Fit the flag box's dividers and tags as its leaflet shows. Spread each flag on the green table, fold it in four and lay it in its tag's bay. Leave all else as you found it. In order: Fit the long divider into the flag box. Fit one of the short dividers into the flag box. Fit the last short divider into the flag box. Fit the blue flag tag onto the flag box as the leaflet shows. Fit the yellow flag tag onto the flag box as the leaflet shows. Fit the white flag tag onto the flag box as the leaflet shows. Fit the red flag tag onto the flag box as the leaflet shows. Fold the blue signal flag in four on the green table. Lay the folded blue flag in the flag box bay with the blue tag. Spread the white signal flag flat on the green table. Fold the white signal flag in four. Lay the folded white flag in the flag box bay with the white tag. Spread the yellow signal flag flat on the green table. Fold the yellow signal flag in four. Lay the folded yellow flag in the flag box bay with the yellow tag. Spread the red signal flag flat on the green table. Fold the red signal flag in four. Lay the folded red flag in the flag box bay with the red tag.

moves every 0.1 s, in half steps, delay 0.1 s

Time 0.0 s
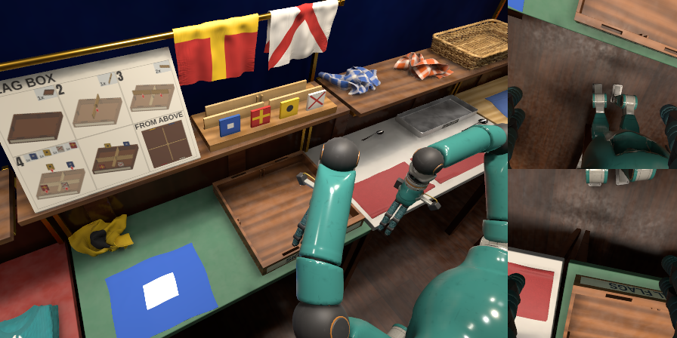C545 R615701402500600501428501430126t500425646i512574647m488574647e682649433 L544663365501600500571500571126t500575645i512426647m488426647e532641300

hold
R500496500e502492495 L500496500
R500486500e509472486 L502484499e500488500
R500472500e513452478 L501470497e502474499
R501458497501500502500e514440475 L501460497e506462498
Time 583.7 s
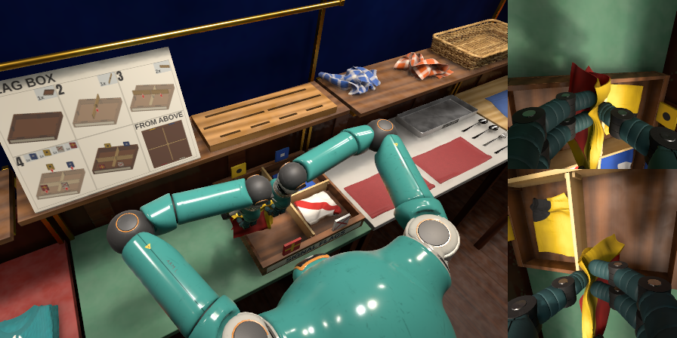C545 R520703413482593533545537419000t500487645i512505646m488505646e594645432 L498703400481593532454463581000t500512644i512495645m488494647e442645347

B502472500
B502475500
B502478499
B502481499
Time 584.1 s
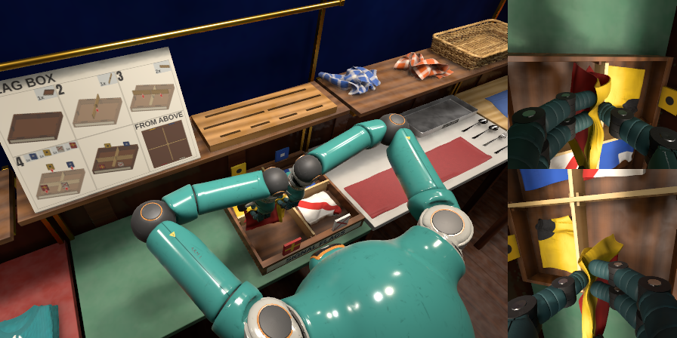C545 R529703419482593533545537419000t500487645i512505646m488505646e604645438 L507703407481593532455463581000t500512644i512495645m488494647e451645354

B501485500
B501489500
B500493500
hold
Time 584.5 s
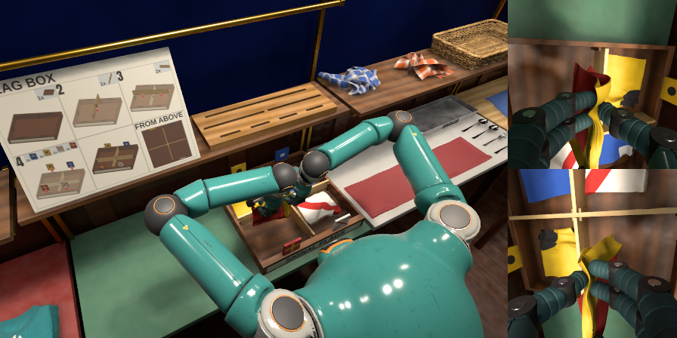C545 R533703422482593533545537419000t500487645i512505646m488505646e608645441 L511703410481593532455463581000t500512644i512495645m488494647e455645357

hold
hold
hold
hold
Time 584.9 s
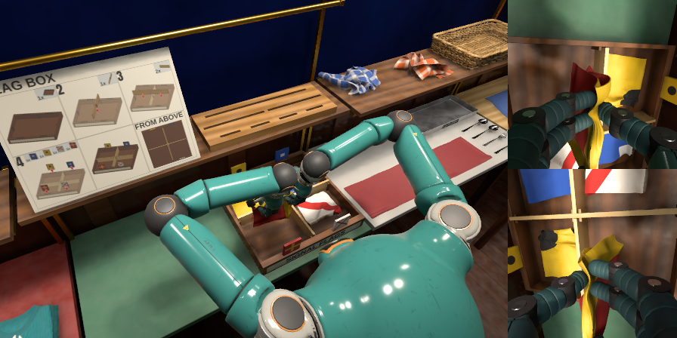C545 R533703422482593533545537419000t500487645i512505646m488505646e608645441 L511703409481593532455463581000t500512644i512495645m488494647e455645357

hold
hold
hold
hold
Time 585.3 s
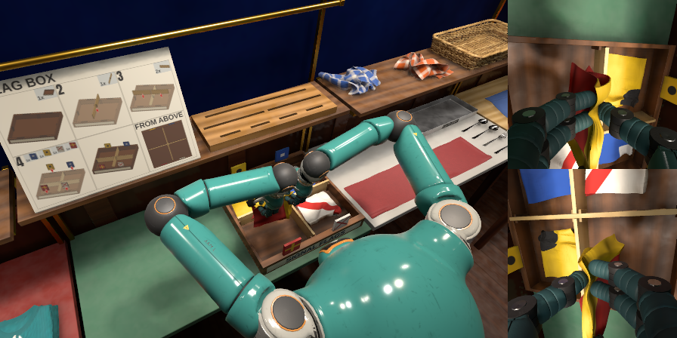C545 R533703422482593533545537419000t500487645i512505646m488505646e608645441 L511703409481593532455463581000t500512644i512495645m488494647e456645357

hold
R490502519508500503500 L490502519508500503500
R478506538514500508500 L478504538514500509500
R472508549517500511500 L472508549519500510500
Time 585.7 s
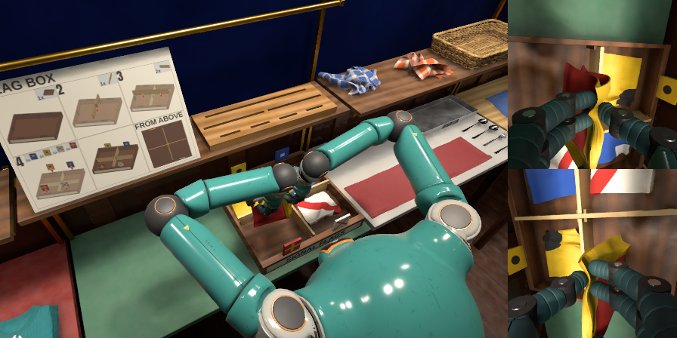C545 R531704426479591537544543421000t500487645i512505646m488505646e608646441 L509704413479591537456458579000t500512644i512495645m488494647e456645357

R470508555520500512500 L469508553521500511500
R469510557521500511500 L468508555521500511500
R467510560521500511500 L467510558521500511500
R469512559521500511500 L467512558521500511500
